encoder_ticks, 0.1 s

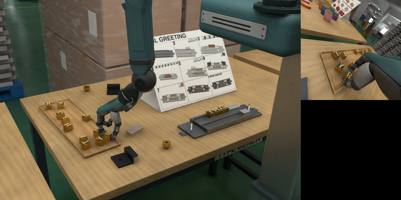R joints -39 86 99 -43 8, 409 310 877, -4 8 -100, 84 54 1, 12, tips 15 27 124, 15 65 125, 6 44 72. Torso joints 969. Base. Camera -449 706 1450, 76 -49 -43, -54 -84 1
1602,3027,3173,1562,2137,12,15,27,124,15,65,125,6,44,72,969,0,0,2048

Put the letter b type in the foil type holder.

1582,3023,3170,1565,1903,10,15,29,124,15,63,125,6,44,72,969,0,0,2048
